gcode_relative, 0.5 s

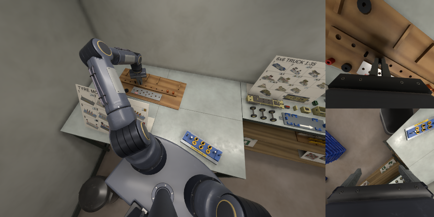R 331 -429 1158, 1 0 -100, 29 96 0, 110. L 450 538 823, 0 0 -100, 67 -74 0, 8. Base. Head 35 61. Camera 25 38 1576, 39 27 -88, 57 -82 0

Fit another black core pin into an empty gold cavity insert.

T2 G91 G1 X-0.6 Y-1.8 Z25.7 A0.0 B0.0 C0.0 S0.0
